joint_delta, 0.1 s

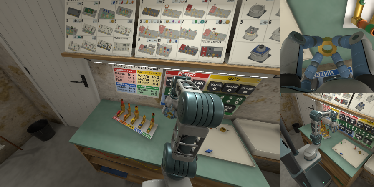R joints -20 19 0 112 0 67 -28, 532 61 184, 0 0 -100, 88 47 0, 35, tips 0 -27 157, 27 0 157, 0 27 157, -27 0 157. Torso joints 550. Base. Camera 25 179 735, 78 15 -61, 19 -98 0

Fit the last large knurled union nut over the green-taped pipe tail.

R450485518470494512586485t500514494i477502489m499477489r521502490 B500500500
